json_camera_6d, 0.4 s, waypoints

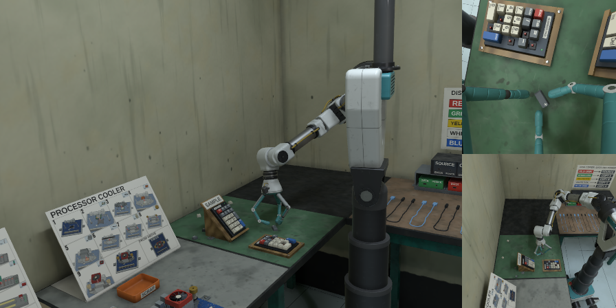R 178 301 1729, 10 100 2, -59 4 81, 40, tips 0 -26 167, 22 13 167, -23 13 168. Base. Camera 724, -6 -97 -24
{"arm": {"position": [0.178, 0.301, 1.729], "rotation": [-0.804, 0.091, -0.588, -0.587, 0.037, 0.809], "gripper": 0.040, "thumb": [0.000, -0.026, 0.167], "index": [0.022, 0.013, 0.167], "middle": [-0.023, 0.013, 0.168]}, "base": [0.000, 0.000, 0.000]}

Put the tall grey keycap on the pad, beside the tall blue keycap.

{"arm": {"position": [0.179, 0.307, 1.725], "rotation": [-0.979, 0.093, -0.182, -0.172, 0.106, 0.979], "gripper": 0.040, "thumb": [0.000, -0.026, 0.167], "index": [0.023, 0.013, 0.167], "middle": [-0.023, 0.013, 0.168]}, "base": [0.000, 0.000, 0.000]}
